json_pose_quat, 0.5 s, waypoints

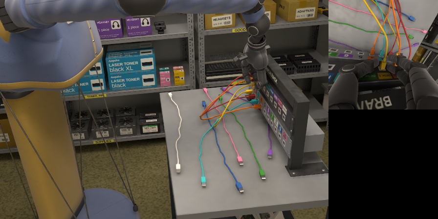R 834 -2 166, -2 35 -94, -51 80 31, 22, tips 0 -22 177, 15 22 178, -15 22 178. Base. Camera 882 -1335 802, -26 83 -49, 96 25 -7
{"arm": {"position": [0.834, -0.002, 0.166], "rotation": [0.040, -0.261, 0.949, 0.173], "gripper": 0.022, "thumb": [0.000, -0.022, 0.177], "index": [0.015, 0.022, 0.178], "middle": [-0.015, 0.022, 0.178]}, "base": [0.000, 0.000, 0.000]}

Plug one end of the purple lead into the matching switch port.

{"arm": {"position": [0.825, -0.004, 0.187], "gripper": 0.023, "thumb": [0.000, -0.023, 0.177]}, "base": [0.000, 0.000, 0.001]}
